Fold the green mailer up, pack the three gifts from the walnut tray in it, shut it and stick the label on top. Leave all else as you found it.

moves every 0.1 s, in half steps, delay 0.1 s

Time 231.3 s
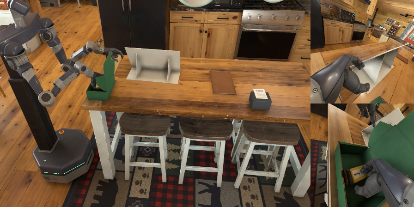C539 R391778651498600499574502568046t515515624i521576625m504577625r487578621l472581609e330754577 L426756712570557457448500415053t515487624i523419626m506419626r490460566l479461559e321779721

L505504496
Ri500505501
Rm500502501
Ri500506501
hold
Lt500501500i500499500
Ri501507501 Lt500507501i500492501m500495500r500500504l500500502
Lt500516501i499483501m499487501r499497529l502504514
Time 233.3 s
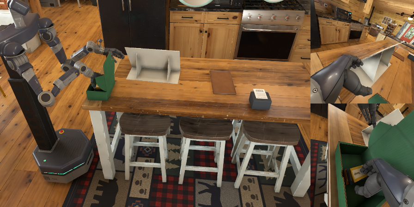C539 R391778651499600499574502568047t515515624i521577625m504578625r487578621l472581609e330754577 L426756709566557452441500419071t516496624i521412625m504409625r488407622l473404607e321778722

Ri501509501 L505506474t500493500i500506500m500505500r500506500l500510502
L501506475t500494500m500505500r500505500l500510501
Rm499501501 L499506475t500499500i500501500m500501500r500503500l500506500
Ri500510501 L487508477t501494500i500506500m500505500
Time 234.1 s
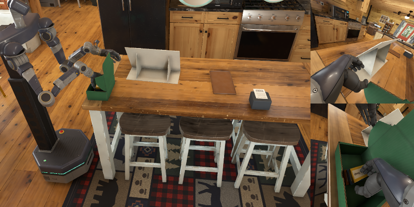C539 R391778651499600499574502568047t515515624i520577626m503578626r487578621l472581609e330754577 L420755703565557449439500421040t514476623i521421625m504420625r488419622l472417609e317779721

Ri502511500 L484508465501532502500t502518501
Rm501501501 L495508468502536499500t502514500
R502524499 L500506469502542499500t502508500
Ri501507500 L501504458500556500500
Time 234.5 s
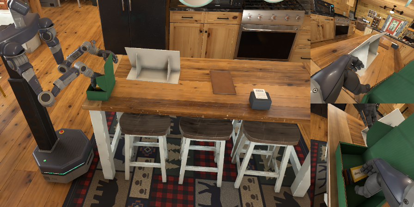C539 R391778650499600499574502568049t515515624i522580625m504579625r487578621l472581609e330754577 L414756695549558434420500440057t514492624i521420625m504419625r488419622l472417609e314780722

L500504446498570501500t502502500
Ri500505500 L500502456500556500500t502501500
Ri500504501m500500501 L503502481500526500500t502500500
Ri500503501 Lt502499500
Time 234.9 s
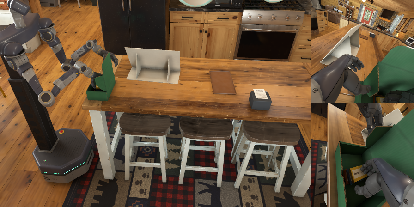C539 R391778651499600499574502568049t515516624i522581625m504578625r487578621l472581609e330754577 L412756686519558421403501477057t515492624i521420625m504419625r488419622l472417609e321778724

Ri499503501 L504504499t502498500
Ri499502500 Lt502498500
Ri499501500 Lt502498501
L505504496500502500500t501496500i500504500m500504500r500504500l500504500
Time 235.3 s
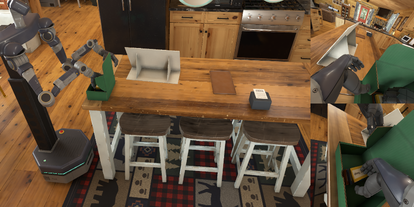C539 R391778651499600499574502568049t515516624i521581626m504578625r487578621l472581609e330754577 L412756686518557420402500478055t515490624i521420625m504419625r488419622l472417609e321778724

Ri500500501 L506504484500516500500t500495500i500505500m500505500r500505500l500505500
L506506469500532500500t499495500r500505500l500505500
Ri500499500 L507506465501534502500t500495500i500505500m500505500r500505500l500505500
L507506467501530502500t500496500i500504500m500505500r500505500l500505500
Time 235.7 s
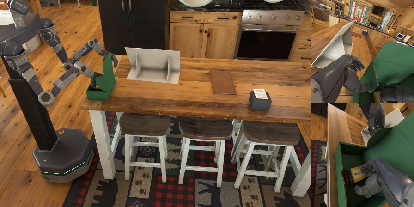C539 R391778651499600499574502567048t515516624i521580626m504577626r487578621l472581609e330754577 L412756682506557418400500493045t515484624i521425625m504424625r488424622l472422609e327776725

Ri500498500m501502500 L508504469500524500500t500496500i500504500r500505500l500505500
L510504470500516500500t501496500i500504500m499500500r500505500l500505500
L511504472500510500500t501496500i500504500r500505500l500505500
Ri500497501 L510504475500508500500t501500500i500504500m500498500r499500500l500505500
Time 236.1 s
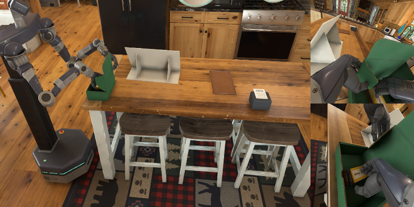C539 R391778651499600499574502567048t515516624i521580625m505577625r487578621l472581609e330754577 L412756676492558419400500509036t514480624i521430625m504427625r488430622l472429609e332774726

Rm500502501 L509506481i500504500r500498500l500505500
L510506485i500504500r500498500l500505500
Ri500496500 L513504486i500505500l500505500
L513504488i500505500l501505500
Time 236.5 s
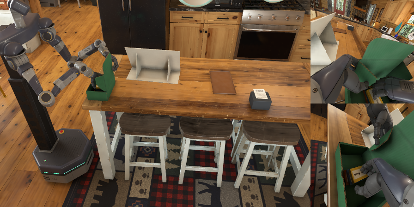C539 R391778651499600499574502567048t515516624i521580626m505578625r487578621l472581609e330754577 L413756673490558419401500512035t514481624i521434625m504426625r487429622l472434609e333774725

Rm499502500 L512506490i500505500l501506500
Ri500496500 L510506491i500505500l500505500
Ri500495500 L510504493i500505500l500505500
L509504493i500505500l500499500
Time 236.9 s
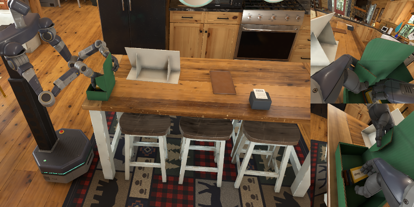C539 R391778651499600499574502567048t515516624i521579625m504578625r487578621l472581609e330754577 L414756671490558419401500512033t514481624i521440626m504426625r487429622l472441609e334773725

Lt502493499i500503499m500501500r500501500l501495500
Ri500495500 Lt502482497i499507497m500504499r500502499
Rm500501501 Lt503472493i499511495m500507498r500504499
Ri500494500 Lt503474492i499514494m500507498
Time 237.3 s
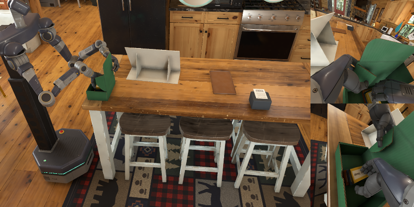C539 R391778651499600499574502567048t515516624i521579625m504578625r487578621l472581609e330754577 L415756671490558419401500512022t515474623i521444625m504428625r488431621l473437609e334773725

L504504499t502481494i499516494m500507499l500502499
Lt500494499i499513496m500503500r500501500
Lt500498500i499511496l500501500
Ri500493500m500501501 Lt500494498i499512495r500501500
